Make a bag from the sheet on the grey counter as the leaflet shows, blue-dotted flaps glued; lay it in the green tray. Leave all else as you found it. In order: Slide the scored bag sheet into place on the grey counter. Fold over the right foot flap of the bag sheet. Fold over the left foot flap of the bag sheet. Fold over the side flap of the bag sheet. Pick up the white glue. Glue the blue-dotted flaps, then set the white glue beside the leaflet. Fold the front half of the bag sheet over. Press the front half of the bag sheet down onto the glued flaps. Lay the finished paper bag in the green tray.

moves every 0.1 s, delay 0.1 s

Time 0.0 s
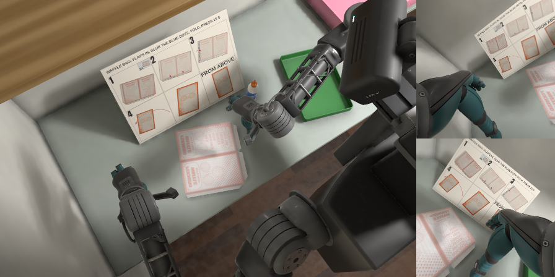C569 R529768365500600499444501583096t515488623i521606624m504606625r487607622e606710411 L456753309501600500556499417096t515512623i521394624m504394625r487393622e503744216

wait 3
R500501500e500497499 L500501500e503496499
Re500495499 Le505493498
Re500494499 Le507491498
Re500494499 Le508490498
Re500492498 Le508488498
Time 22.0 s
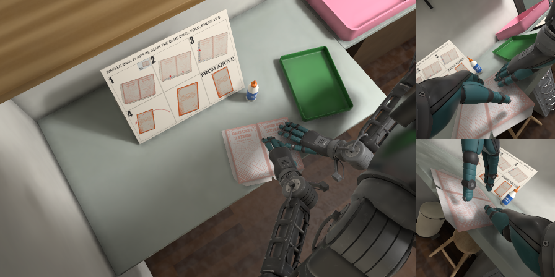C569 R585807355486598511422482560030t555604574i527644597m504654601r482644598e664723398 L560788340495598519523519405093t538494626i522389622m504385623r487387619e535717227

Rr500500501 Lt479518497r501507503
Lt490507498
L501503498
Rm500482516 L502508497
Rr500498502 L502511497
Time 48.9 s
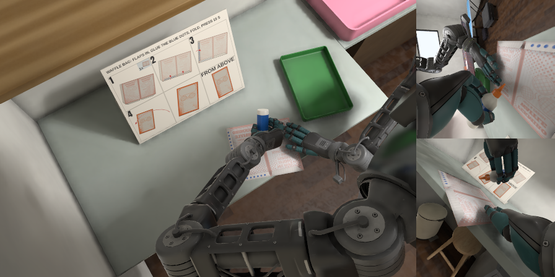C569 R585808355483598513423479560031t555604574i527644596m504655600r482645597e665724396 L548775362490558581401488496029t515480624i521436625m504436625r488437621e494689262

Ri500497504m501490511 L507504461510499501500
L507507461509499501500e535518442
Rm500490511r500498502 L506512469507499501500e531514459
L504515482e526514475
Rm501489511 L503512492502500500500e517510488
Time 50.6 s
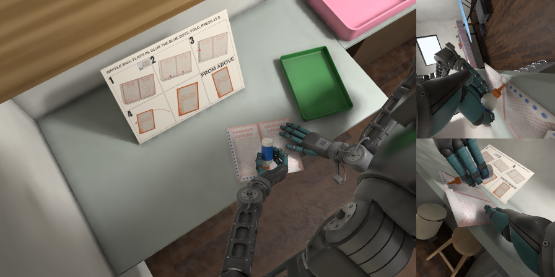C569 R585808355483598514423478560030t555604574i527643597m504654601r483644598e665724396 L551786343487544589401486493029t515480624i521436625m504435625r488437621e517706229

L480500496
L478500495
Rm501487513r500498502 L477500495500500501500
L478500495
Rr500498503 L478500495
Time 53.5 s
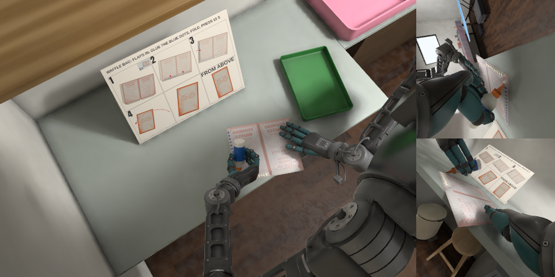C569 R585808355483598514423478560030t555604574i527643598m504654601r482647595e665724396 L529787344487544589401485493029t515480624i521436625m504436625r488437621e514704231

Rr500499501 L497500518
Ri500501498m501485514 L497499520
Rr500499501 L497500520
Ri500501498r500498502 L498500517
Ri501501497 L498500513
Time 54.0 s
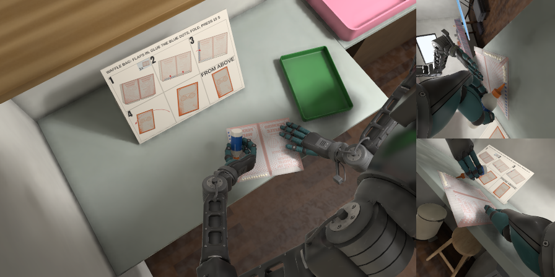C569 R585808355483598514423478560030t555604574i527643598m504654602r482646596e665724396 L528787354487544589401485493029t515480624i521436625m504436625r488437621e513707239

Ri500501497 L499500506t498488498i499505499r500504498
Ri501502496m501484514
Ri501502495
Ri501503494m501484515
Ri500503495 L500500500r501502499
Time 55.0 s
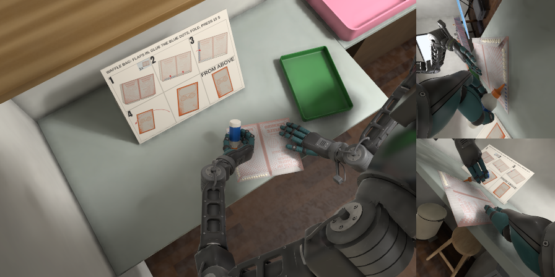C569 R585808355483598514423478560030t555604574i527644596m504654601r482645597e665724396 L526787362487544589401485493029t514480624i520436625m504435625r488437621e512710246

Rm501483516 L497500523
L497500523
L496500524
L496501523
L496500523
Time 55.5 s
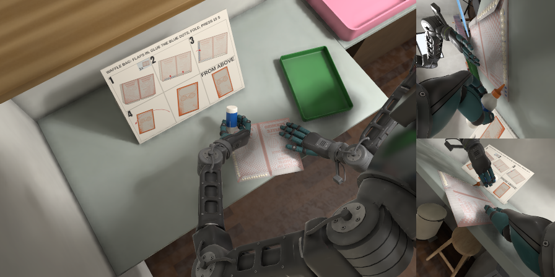C569 R585808355483598514423478560030t555604574i527644596m504654602r482645597e665724396 L523787374487544589401485493029t514480624i520436625m504435625r488437621e511712257

L497500519t500488498r500502499
Rm501482516 L498499515
L499494507
L500488502
L500490499
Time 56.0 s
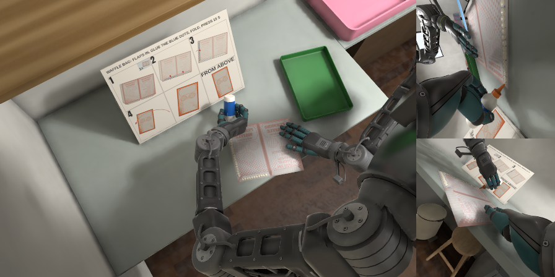C569 R585808355483598514423478560030t555604574i527644596m505653602r482645597e665724396 L522785382487544589401485493029t514480624i520436625m504435625r488436620e510711263

hold
L501500500
hold
hold
hold
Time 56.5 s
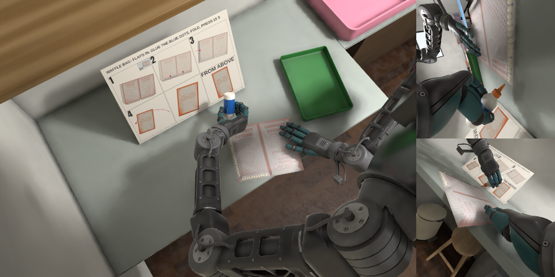C569 R585808355483597514423478560030t555604574i527644596m504653602r482645597e665724396 L522783382487544589401485493029t514480624i520436625m504435625r488436620e509711262

Rm501483515 L502490500500498496500
L503481502499496490500
L504481504498493482500
L505487505497491475500
L508492506497489471500
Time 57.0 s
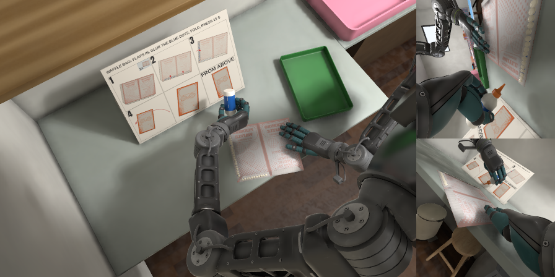C569 R585808355483598514423478560030t555604574i527644596m504653602r482645597e665724396 L523778383488547588401498487029t514480624i520436625m504435625r488436620e509710261

L507493507497488470500
L507494507497488470500
L507493506497488470500
L507494506497488470500t501488498r500501500
L507494506497488470500
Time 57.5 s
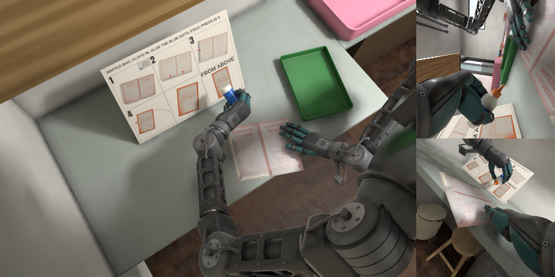C569 R585808355483598514423478560030t555604574i527644596m504653602r482645597e665724396 L527774387499556583421551465029t514480624i520436625m504435625r488436620e517717262

L507495507498488470500
L507496506498488471500
L507498506497489471500
L507499506497489470500
L507500507497488470500
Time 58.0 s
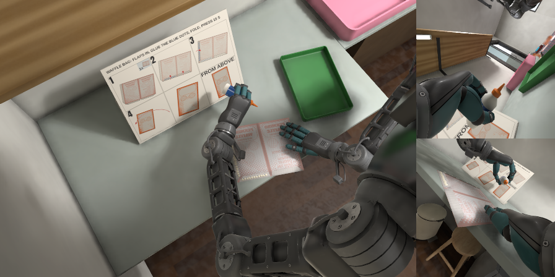C569 R585808355483598514423478560030t555604574i527644596m504653602r482645597e665724396 L530772391512556582466580450029t515480624i520436625m504435625r488436621e526724262

L507500506497488470500
L507501506497488471500
L507502506497488471500
L508504506497488471500
L507504506497488470500
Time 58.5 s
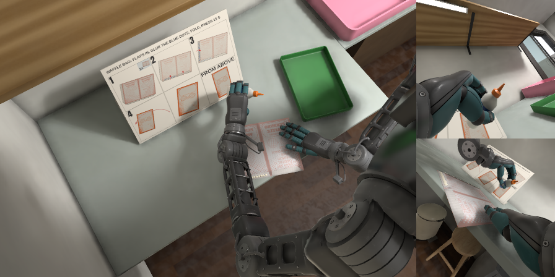C569 R585808355483598514423478560030t555604574i527644596m504653602r482645597e665724396 L534772395523551583522580445029t515480624i520436625m504435625r488436621e539729263

L507506506497488470500
L507506506497488471500
L508507506496489471500
L508507505496489470500
L508507505497488470500
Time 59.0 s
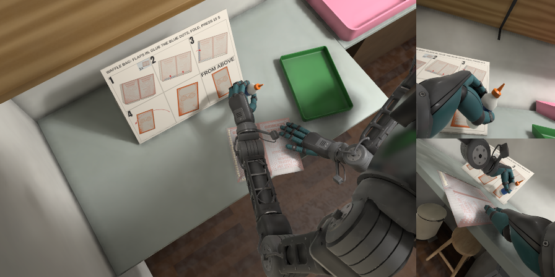C569 R585808355483598514423478560030t555604574i527644596m504653602r482645597e665724396 L538774398530541586566557450029t515480624i520436625m504435625r488436621e551733265

L508507505497488471500
L507508505497488472500
L506510505497489474500
L505516503498493483500
L503520501
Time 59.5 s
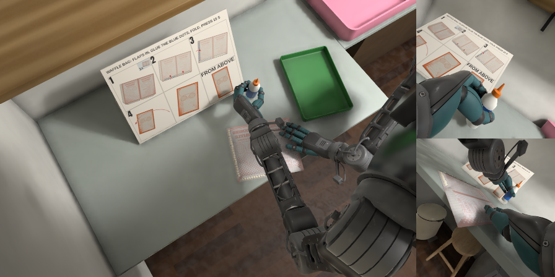C569 R585808355483598514423478560030t555604574i527644596m504653602r482645597e665724396 L541778402530528591594509466029t515480624i520436625m504435625r488436621e570734270

L500516500
L501510500
L501504500499500500500
hold
Rm500483516
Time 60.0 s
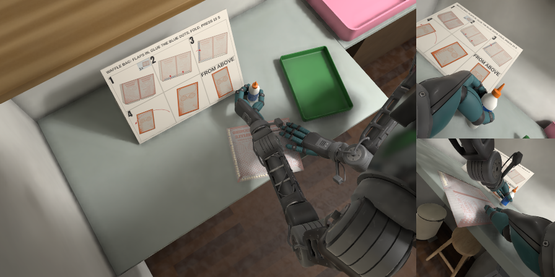C569 R585808355483598514423478560030t555604574i527644596m504653602r482645597e665724396 L542784402530528591594507467029t515480624i520436625m504435625r488436621e569734272

hold
L500501499
hold
Rm501483515 L500502499
L501503499
L501503499
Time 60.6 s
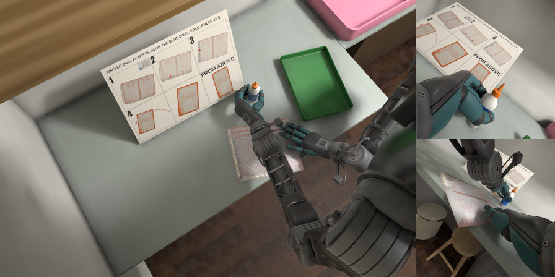C569 R585808355483598514423478560030t555604574i527644596m504654602r482645597e665724396 L542784402530528591594507467029t515480624i520436625m504435625r488436621e568734272

R501500499500500500500m501482515 L501500499
Lt499488498i500505499
hold
Rm500489510
Rm500490509
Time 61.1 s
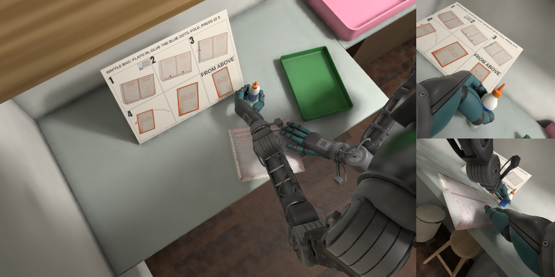C569 R585807355481597515424475560027t555604574i527644596m504649607r482645598e665724396 L542784402530529591594507467029t514480624i521436625m504435625r488436621e569734272

Rm500491509
Rm501491508 Lt500494499i500503499m500502499r500501500
Lt500499500i500501500m500501500r500501500
Lt500502500i500498500m500498500r500498500
Rm500491508 Lt500504500i500496500m500496500r500497500
Rm500492507 Lt500508500i500489500m500492500r500493500
Rm500493506 Lt500519499i500482500m500480500r500478501
Rm500494506 Lt501527499i500470500m500473501r500467501
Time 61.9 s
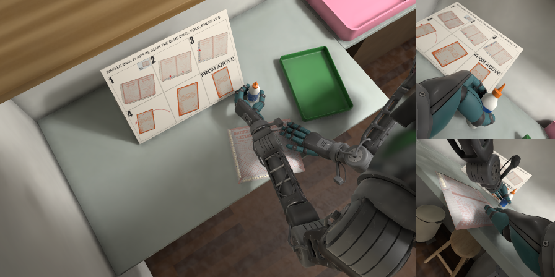C569 R585807355481597515424476560028t555604574i527644596m504650606r482645598e665724396 L542785402530529591594507467044t514487625i521428626m504428625r488430621e569734272

Rm501495505 Lt501521499i500472499m500471499r500469500
Lm500480499r500481499
Rm501495505 Lt500504499i500494499m500489499r500492499
Rm500496504 Li500497499r500497500
hold
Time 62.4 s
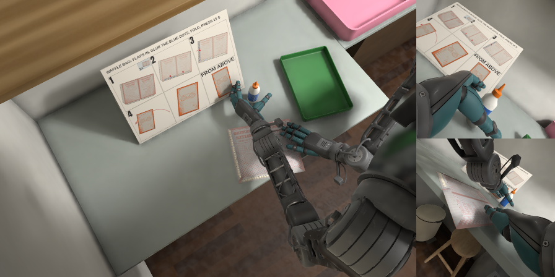C569 R585807355481597515424476560029t555604574i527644596m505651605r482645598e665724396 L542785402530529591594507467096t515512623i521396625m504394625r487394622e569734272

Rm500497503 L498498495
L495493485
Rm500497503 L491489474
Rm500497503 L489487467
Rm500498503 L487488463500504503500
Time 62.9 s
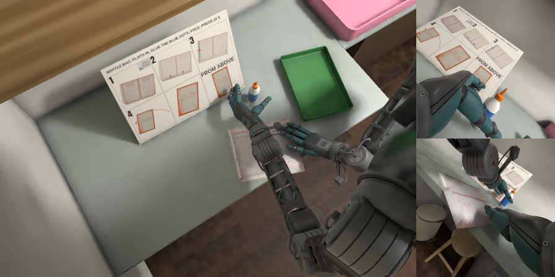C569 R586808355482597515423477560029t555604574i527644596m504652603r482645598e665724396 L539781395530529591594507467096t515512623i521397625m504394625r487393622e569734262

Rm500498502 L486490460499513510500
L485493459498521516500
Rm500496504 L484496458497524518500
Rm500497502 L485499457496524518500
Rm500498502 L485502455496524518500
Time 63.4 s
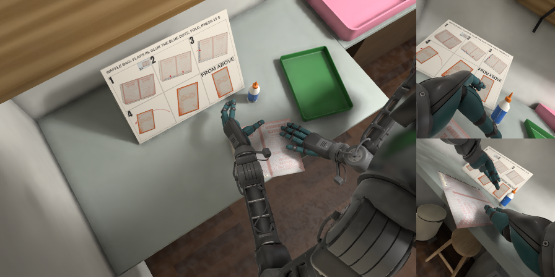C569 R586808355482597514423477560029t555604574i527644596m504652603r482645598e665724396 L534778373546541579578524442096t515512623i521397625m504394625r487393622e536724241

Rm500498502 L484505452497523517500
L483508448497522516500
Rm500497503 L485509449497520514500
L486509455497517512500
L490507467498513509500
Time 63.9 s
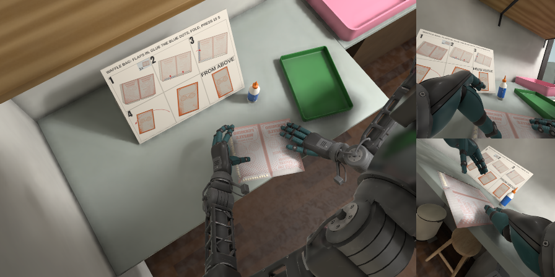C569 R585808355482597514423477560030t555604574i527644596m504653602r482645598e665724396 L527782347557560556543537417096t515512623i521397625m504394625r487393622e513704233

Rm501498503 L495504483
hold
hold
hold
hold
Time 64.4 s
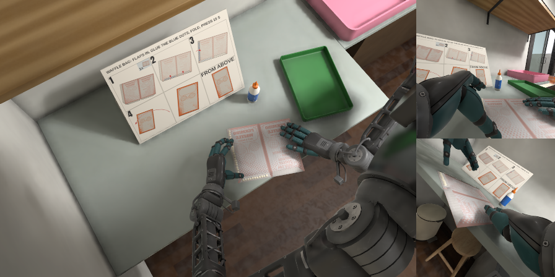C569 R586808355482597514423477560030t555604574i527644596m505653602r482645598e665724396 L525783341558564551534538414096t515512623i521397625m504394625r487393622e511702232

hold
L499500501
L499500502
Rm500498502
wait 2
L499508498
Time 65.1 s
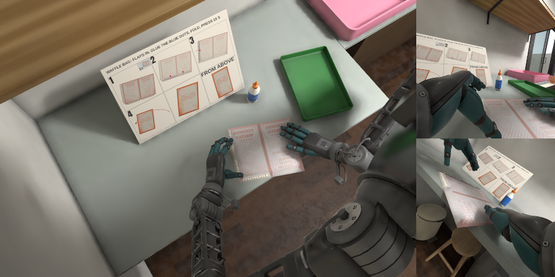C569 R586808355482597514423477560030t555604574i527644596m505653602r482645598e665724396 L525783341558564551534538414096t515512623i521397625m504394625r487393622e511702233

Rm499498502 L498516497
L499518497
L500515499
L500511500
L500509500
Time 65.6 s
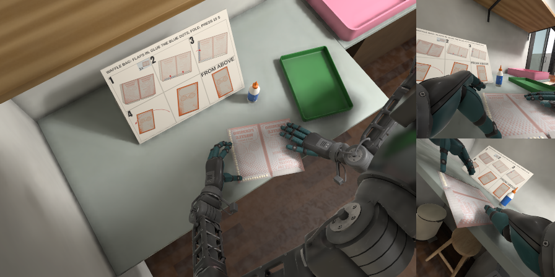C569 R586808355482597514423477560030t555604574i527644596m504653602r482645598e665724396 L524790340558564551534538414096t515512623i521397625m504394625r487393622e512705235

R500497500 L500508500
R500493500 L502507499500500501500
R501487500m501499502 L503506499t493500500
R501482500m501501499 Lt491500500
R501481500 L504505500t490501499
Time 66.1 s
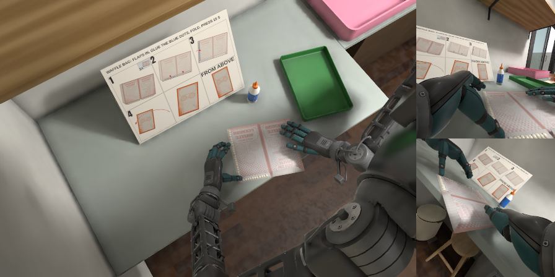C569 R585804355483597514423478560029t555604574i527644596m504652604r482645598e665723397 L523792340558565550534537413096t522511623i521397625m504394625r487393622e512706236

R500481498501501501500m500501498 Lt488501499
R495479488505503505500m500501499 Lt487501499
R488476476511506511500e487516473 Lt486500499
R482474464515509515500e477523457
R480475460518511517500e472524447 Lt486500499
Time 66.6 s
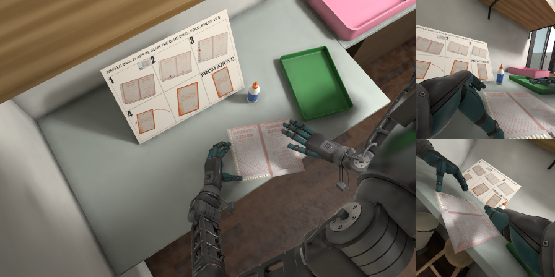C569 R580791347471592528432460562030t555604574i527644596m504653602r482645598e663728388 L523791340558565549534536413096t520512623i521397625m504394625r487393622e512706236

R481478462517510517500e475519444 Lt485500499
R484482469514508514500e484512448
R491489483508505508500e494505467 Lt485500498
Lt484500498
R501500501 Lt482501498
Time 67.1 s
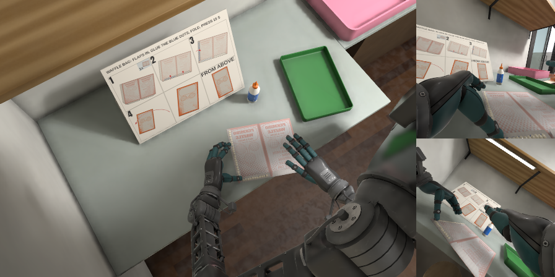C569 R573783335459577548450437559030t555604574i527644597m504653602r482645598e656733368 L524791340558564549534536413096t519512623i521397625m504394625r487393622e512705236

Lt484501498
R501500499500500500500 Lt483500498
R501500500 Lt482500497
hold
Rt509494503i499496505m500498502 Lt481500497
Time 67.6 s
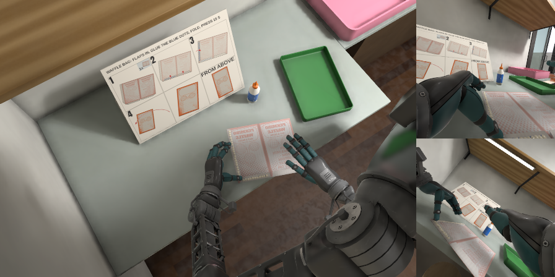C569 R573783335459577549450436559030t555604574i527644597m504653602r482645598e656733368 L524791340559564549534536413096t518512623i521397625m504394625r487393622e512705236

Rt522470519i497485515m500490510r501495505
Rt516440537i496477520m500473519r503485514 Lt483500498
Rt484417545i496469521m500461519r504474519
Rt445414532i497478513m500469512r504471517 Lt480499497
Rt445442513i498485507 Lt479499497
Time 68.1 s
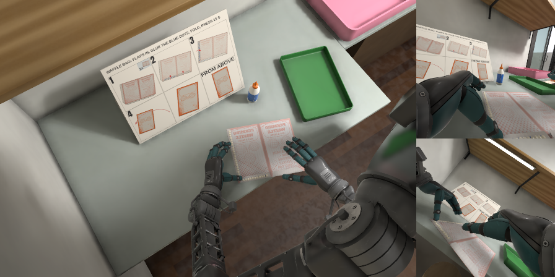C569 R573783335459577549450436559079t552519624i522612622m504614624r486619617e656733368 L524791340559564549534535413096t518512623i521397625m504394625r487393622e512705236

Rt468468499m500492501r501488504
Rt489488497i500498501 Lt479499497
R500501500t494495498
R500510501
R499520502t497500500 L501506499t481500497
